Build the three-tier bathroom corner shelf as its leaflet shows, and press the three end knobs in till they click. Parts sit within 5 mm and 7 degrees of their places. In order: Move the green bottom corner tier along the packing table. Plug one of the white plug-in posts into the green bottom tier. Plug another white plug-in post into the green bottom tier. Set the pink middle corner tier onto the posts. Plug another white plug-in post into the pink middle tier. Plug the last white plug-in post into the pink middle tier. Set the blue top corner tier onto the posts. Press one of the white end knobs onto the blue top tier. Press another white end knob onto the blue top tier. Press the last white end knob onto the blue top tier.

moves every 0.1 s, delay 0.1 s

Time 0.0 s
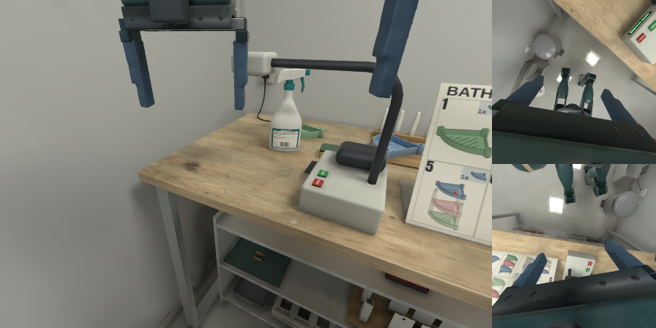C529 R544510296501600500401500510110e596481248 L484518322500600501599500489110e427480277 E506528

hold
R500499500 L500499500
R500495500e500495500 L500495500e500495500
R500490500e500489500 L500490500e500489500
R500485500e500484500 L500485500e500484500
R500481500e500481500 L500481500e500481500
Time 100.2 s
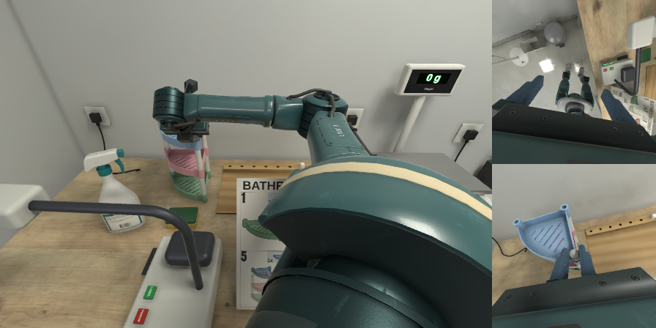C535 R465576399501565576600500499020e539544356 L408515254500600500553500585110e424477183 E442534

R500515501
R500518502
R500518502
hold
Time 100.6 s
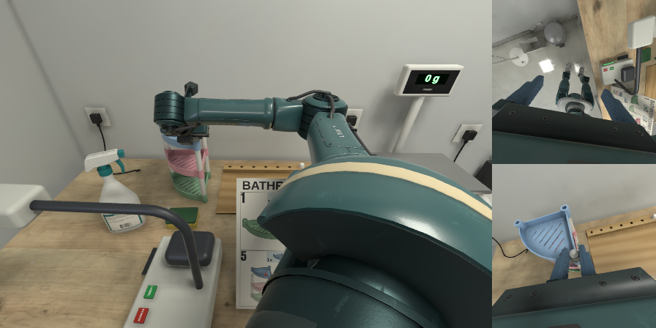C535 R464577400500563578600501499020e539545356 L408515254499600501553500585110e423477184 E442534

hold
hold
R500510501
R501504501
R501500501e500494501
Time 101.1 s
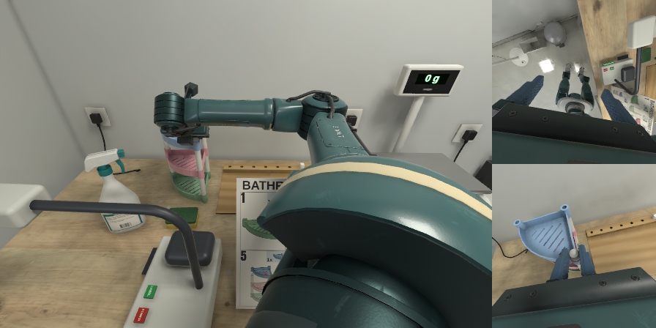C535 R464577400501564577600500499020e539545356 L408515254500600501553500585110e424477183 E442534

R500496500e500494500
hold
hold
R500499500
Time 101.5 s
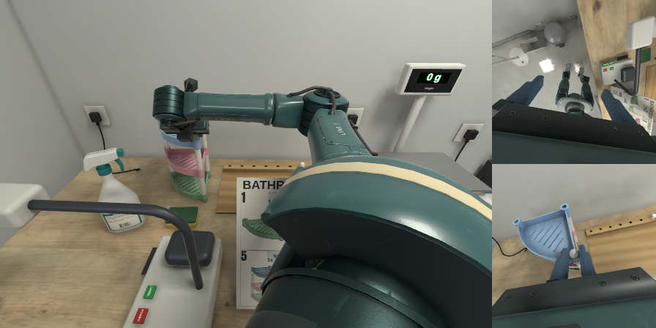C535 R465576399501566576600500499020e539543355 L408515254500600500553500585110e424477183 E442534

hold
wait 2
R500503500
R500505500500500500518
R500504500
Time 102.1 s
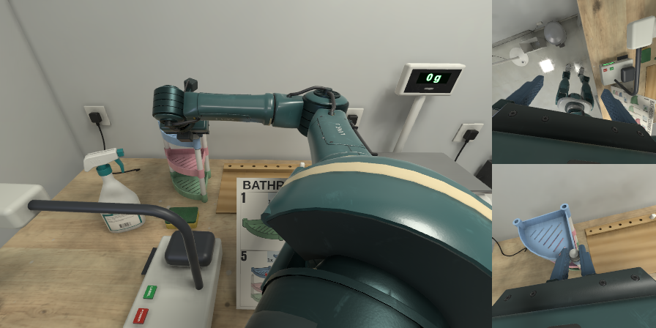C535 R465576399501565576600500499020e539543355 L408515254500600500553500585110e424477183 E442534

hold
R500501500
R500499499
R500491494
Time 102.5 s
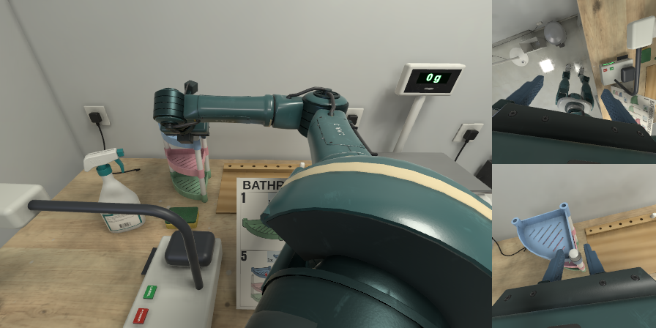C535 R465577399501566576600500499038e539543355 L408515254500600500553500585110e424477183 E442534

R502482490501500500500
R512476497503501500500
R525475507505502500500
R538487515502502501500
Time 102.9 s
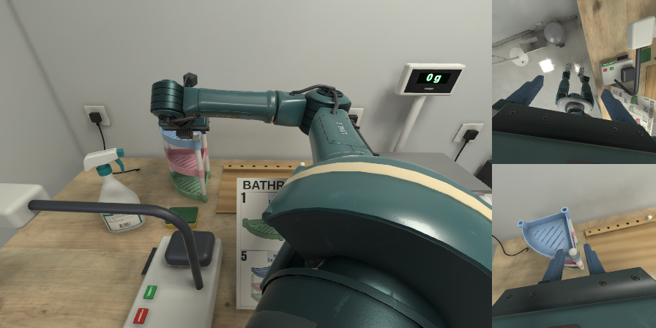C535 R468569398502563578600500498038e543542355 L408515254500600500553500585110e424477183 E442534

R547500519498501501500
R551507519496501500500
R551509518495501500500
R551510517495500500500
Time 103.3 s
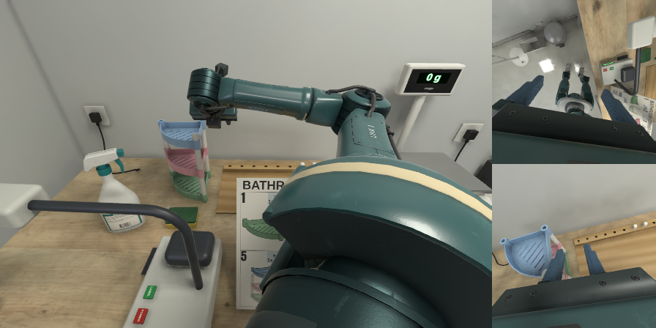C535 R489569405503565576600500496038e562542348 L408515254500600500553500585110e424477183 E442534

R550511517495500500500
R550514517495501501500
R549517517495501501500
R548520517496501500500
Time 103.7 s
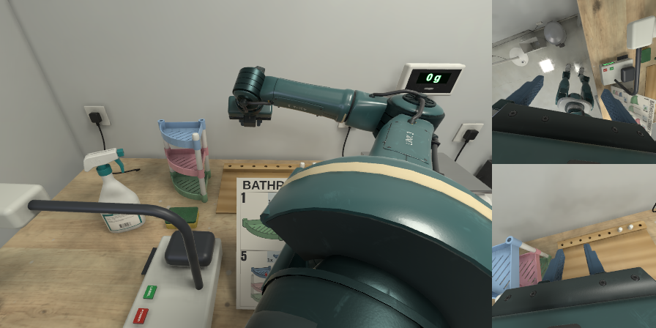C535 R511574413503571571600500495038e576541338 L408515254500600500553500585110e424477183 E442534

R546523517497502500500e519501484
R545526517499504500500e514502487
R544529518502507499500e511502490
R543532517503508499500e507500493
